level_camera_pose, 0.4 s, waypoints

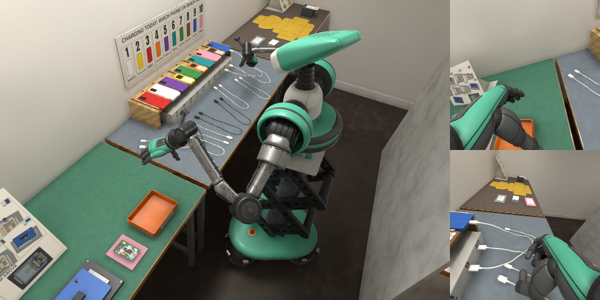R 176 883 1595, -29 90 32, 75 0 66, 12, tips 17 28 107, 17 65 108, 7 43 74, -10 41 65, -21 39 60. L -188 812 737, 1 98 18, 100 0 -3, 96, tips 15 12 123, 21 -106 124, 4 -106 125, -13 -107 122, -28 -104 102. Base. Camera 1014, 5 72 70, 100 -6 0
R544721649471590532575500566012t500500500i500500500m500500500r500500500l500500500 L453703434501598518600500497096t500500500i500500500m500500500r500500500l500500500 B500500500

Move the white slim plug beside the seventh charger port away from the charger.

R544721649471590532575501566012t499500500i501499500 B499582503
